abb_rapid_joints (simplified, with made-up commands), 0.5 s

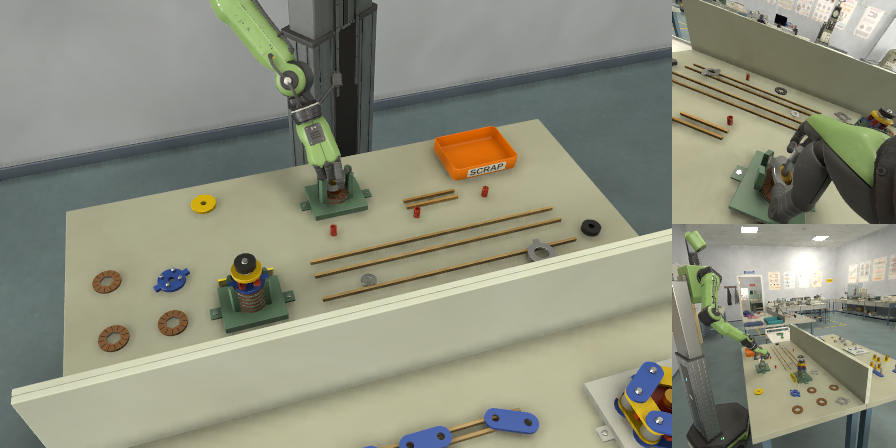R joints -41 38 94 -20 75, 239 -390 874, 12 23 -97, 80 -60 -5, 32, tips 16 15 110, 16 78 111, 7 45 63, -10 43 57. Torso joints 937. Base. Camera 879 -1134 1749, -45 52 -72, 76 65 -1
MoveAbsJ [-41.1,37.6,93.6,-20.1,75.3], v10, fine, tool0;
g_MoveTo 32.0;
Set_thumb [15.8,14.7,110.4];
Set_index [15.6,78.5,111.0];
Set_middle [6.5,45.0,63.2];
Set_ring [-9.9,43.1,56.7];
Set_torso [937.4];
Set_base [0.0,0.0,0.0];

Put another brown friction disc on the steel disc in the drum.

MoveAbsJ [-46.3,44.8,100.3,-20.6,79.4], v80, fine, tool0;
g_MoveTo 37.0;
Set_thumb [15.5,11.6,113.1];
Set_index [15.1,81.1,113.9];
Set_middle [6.5,43.8,70.2];
Set_ring [-9.9,41.5,62.5];
